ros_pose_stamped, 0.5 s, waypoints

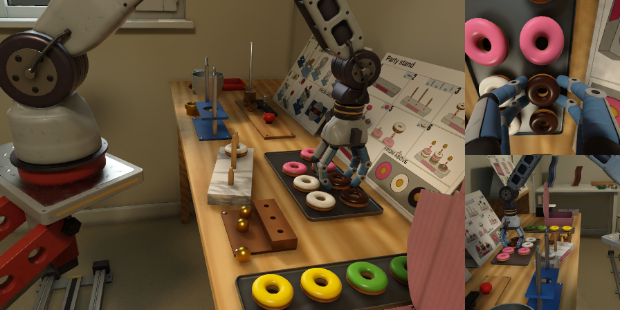R 703 -410 22, 0 0 -100, 77 -64 0, 44, tips 18 -30 147, 18 30 147, -18 30 147, -18 -30 147. Base. Camera -20 -662 402, 72 56 -41, 62 -79 2
pose: {position: {x: 0.7027, y: -0.4100, z: 0.0224}, orientation: {x: 0.907, y: 0.422, z: 0.001, w: 0.002}}
gripper: {position: 0.0442}
thumb: {thumb_x: 0.0184, thumb_y: -0.0301, thumb_z: 0.1470}
index: {index_x: 0.0184, index_y: 0.0301, index_z: 0.1468}
middle: {middle_x: -0.0184, middle_y: 0.0305, middle_z: 0.1470}
ring: {ring_x: -0.0184, ring_y: -0.0303, ring_z: 0.1470}
base: {forward: 0.0000, left: 0.0000, turn_left: 0.000}

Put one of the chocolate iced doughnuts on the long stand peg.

pose: {position: {x: 0.7022, y: -0.4092, z: 0.0306}, orientation: {x: 0.907, y: 0.422, z: 0.000, w: -0.001}}
gripper: {position: 0.0268}
thumb: {thumb_x: 0.0182, thumb_y: -0.0263, thumb_z: 0.1469}
index: {index_x: 0.0184, index_y: 0.0231, index_z: 0.1448}
middle: {middle_x: -0.0184, middle_y: 0.0235, middle_z: 0.1451}
ring: {ring_x: -0.0184, ring_y: -0.0233, ring_z: 0.1450}
base: {forward: -0.0002, left: -0.0002, turn_left: 0.000}
